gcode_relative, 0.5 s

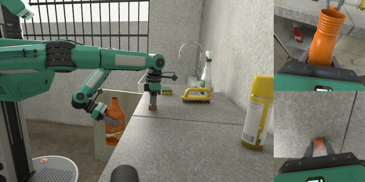R 779 -30 886, -1 0 -100, 22 -98 0, 39. L 599 -29 796, 86 13 -49, 15 -99 0, 61. Camera 831 -759 1155, -17 95 -26, 98 18 1

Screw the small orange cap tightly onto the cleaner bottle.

T1 G91 G1 X-27.5 Y0.0 Z54.6 A0.2 B-0.4 C3.1 S28.7
T2 G91 G1 X0.0 Y0.0 Z0.0 A0.0 B0.0 C0.0 S51.4
